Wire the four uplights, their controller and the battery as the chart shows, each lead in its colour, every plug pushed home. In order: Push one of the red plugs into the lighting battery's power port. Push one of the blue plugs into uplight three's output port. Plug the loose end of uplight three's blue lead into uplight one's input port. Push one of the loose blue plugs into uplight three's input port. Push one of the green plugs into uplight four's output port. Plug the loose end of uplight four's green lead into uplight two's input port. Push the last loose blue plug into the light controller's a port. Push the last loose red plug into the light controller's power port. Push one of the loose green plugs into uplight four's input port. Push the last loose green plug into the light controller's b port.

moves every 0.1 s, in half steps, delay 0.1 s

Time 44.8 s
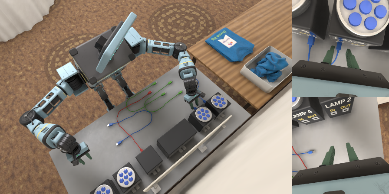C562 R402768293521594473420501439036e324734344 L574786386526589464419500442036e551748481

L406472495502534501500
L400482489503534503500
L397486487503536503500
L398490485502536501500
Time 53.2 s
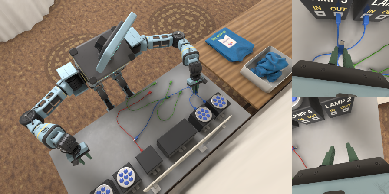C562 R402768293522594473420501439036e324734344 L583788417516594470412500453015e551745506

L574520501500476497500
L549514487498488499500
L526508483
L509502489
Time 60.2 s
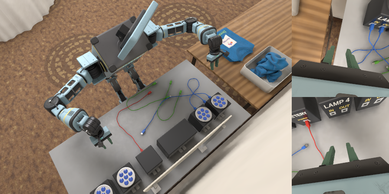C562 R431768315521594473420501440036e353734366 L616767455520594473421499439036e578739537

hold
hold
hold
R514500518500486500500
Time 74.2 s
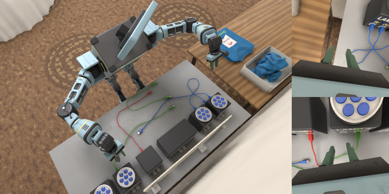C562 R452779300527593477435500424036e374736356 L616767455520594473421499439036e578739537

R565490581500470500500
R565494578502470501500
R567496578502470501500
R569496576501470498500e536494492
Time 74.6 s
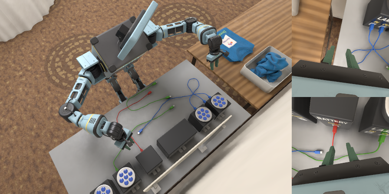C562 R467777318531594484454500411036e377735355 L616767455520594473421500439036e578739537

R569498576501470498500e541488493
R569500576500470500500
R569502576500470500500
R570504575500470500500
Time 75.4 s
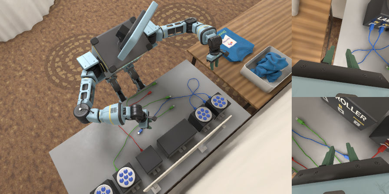C562 R497778352535594499498499400036e400733353 L616768455520594473421500439036e578739537

R571506573500470500500e571500510
R570516572500470500500e574508512
R573510572500470500500e578508518
R571514573500470500500e581508523
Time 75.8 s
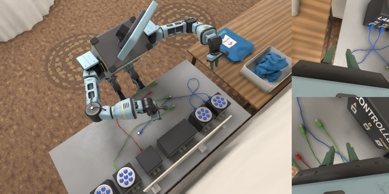C562 R513780368534594507521500402036e416734355 L616768455520594473421500439036e578739537

R571516573498470499500e577506528
R568520571498472499500
R564526567500470500500
R556530557500472500500
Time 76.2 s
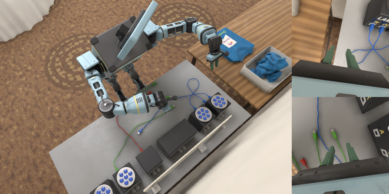C562 R529784384531594514543500410036e433736361 L616767455520594473421500439036e578739537

R539532537500480500500
R520530520501490498500
R508516507501496498500
R502504501
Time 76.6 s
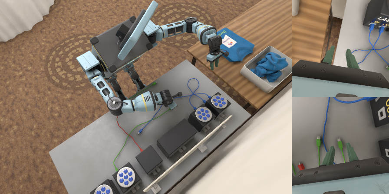C562 R536791391529594519555500416036e444741367 L616767455520594473421500439036e578739537

hold
hold
R499518502498498499500
R497536503498496499500
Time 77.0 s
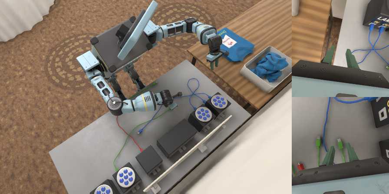C562 R536791391529594519555500416036e444741367 L616767455520594473421499439036e578739537

R497548503e500518500
R499550502499498502500
R500538500
R500526500500498500500
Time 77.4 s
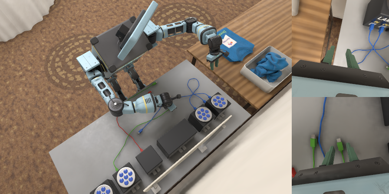C562 R536801392528594519557499418036e444745367 L616767455520594473421500439036e578739537

R500514500
hold
hold
R500500500500500500464
hold
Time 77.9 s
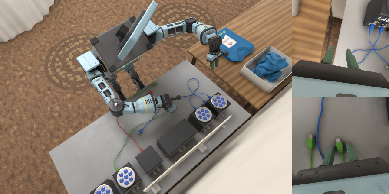C562 R536804392528594519557499418036e444748368 L616767455520594473421499439036e578739537

hold
hold
hold
hold
R498496499
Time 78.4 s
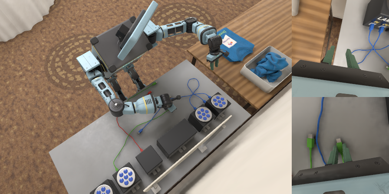C562 R536804392528594519557499418015e444748368 L616767455520594473421499439036e578739537

R494480495500504500500
R485462487500508500500
R465454470500514500500
R446454455500522500500e441470464
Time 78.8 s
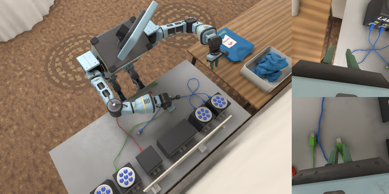C562 R533798390529594518554499416015e442745366 L616767455520594473421499439036e578739537

R434460445500524500500e422470461
R428468439502526501500e417478464
R425476437502526501500e417484470
R425482437502526501500e413488474
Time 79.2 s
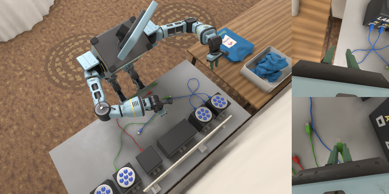C562 R518790377532594512536499407015e427740358 L616767455520594473421499439036e578739537

R426484435500526500500e417492480
R425486434500526500500e420492485
R425488437502524501500e423492491
R424490435502526501500e422492495
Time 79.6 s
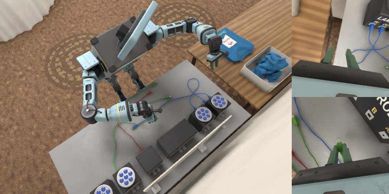C562 R502786363535594505517499401015e408737353 L616767455520594473421499439036e578739537

R425492434500526500500
R423494433499526502500
R423496433499526502500
R425496434500526500500
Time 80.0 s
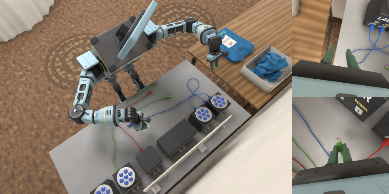C562 R485785348535594498497499400015e390737353 L616767455520594473421499439036e578739537

R425498434500526500500e437496511
R423500433500526500500e437498514
R425498434500526500500e444500515
R425502434500526503500e449498516
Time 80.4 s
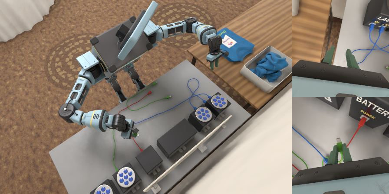C562 R468784333534594492477500403015e376737356 L616767455520594473421499439036e578739537

R426504435499524502500
R425504434500526500500
R425504431500526500500
R425506431500526500500
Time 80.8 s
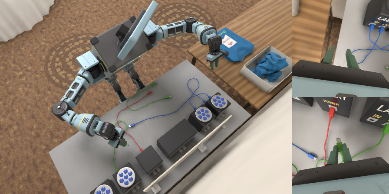C562 R451785318532594485458500409015e365737359 L616767455520594473421499439036e578739537

R428506434500526500500
R429508432499526502500
R428512431499526502500e486500507
R428514431500526500500e490500505
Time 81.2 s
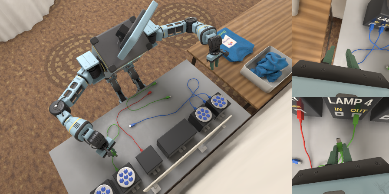C562 R435787303528594480441500419015e359739362 L616767455520594473421499439036e578739537

R430514428500526500500e495498503
R436518428499526502500
R446520428499526502500
R460522433497524500500
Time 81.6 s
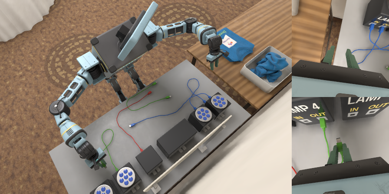C562 R420790287523594475426500432015e359739362 L616767455520594473421499439036e578740537

R482520444497516500500
R506510463500506500500
R510504482
hold
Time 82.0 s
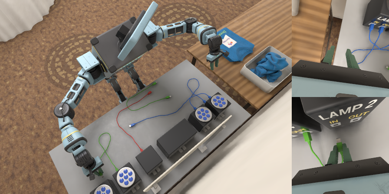C562 R417794277521594473420500440015e366741359 L616767455520594473421500439036e578740537

hold
hold
R510500485
R521498470
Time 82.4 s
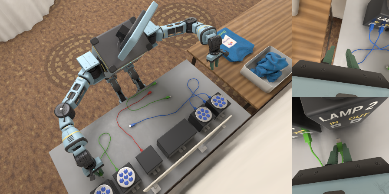C562 R417794276521594472420500440015e367741359 L616767455520594473421500439036e578740537

R524498470
R517500478
R509502487
R505502491
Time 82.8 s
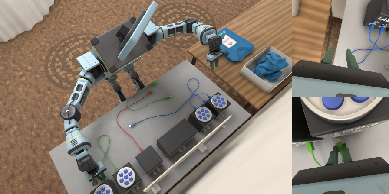C562 R422794271521594473420500440015e376741355 L616767455520594473421500439036e578740537

R504504493
R504504493
R505502491
R509498489
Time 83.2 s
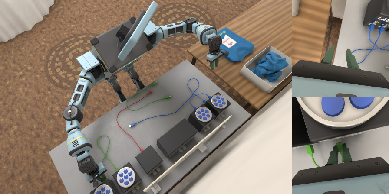C562 R423794269521594473420500440015e379742355 L616767455520594473421500439036e578740537

R514498481
R520498475
R516498479
hold
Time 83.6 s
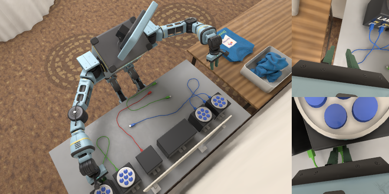C562 R424794267520595475420501440015e387742353 L616767455520594473421499439036e578740537

hold
R504498493
R498498499
R499498502
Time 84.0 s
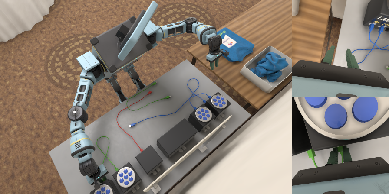C562 R424794267520594474420500440015e387742353 L616767455520594473421499439036e578740537

hold
hold
R500498500498500499521
hold
